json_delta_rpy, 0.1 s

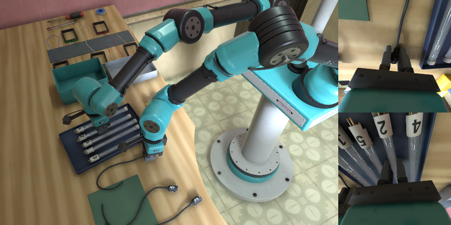R 841 -125 19, -1 0 -100, 5 -100 0, 13. L 736 62 18, 18 -3 -98, -19 -98 0, 19. Camera 907 518 811, -31 -57 -76, -87 49 0

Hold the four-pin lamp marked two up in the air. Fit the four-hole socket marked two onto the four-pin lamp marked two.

{"right": {"position": {"x": -0.9, "y": 0.4, "z": 5.0}, "grip": 0.00}, "left": {"position": {"x": 0.0, "y": 0.0, "z": 8.0}, "grip": 0.00}}
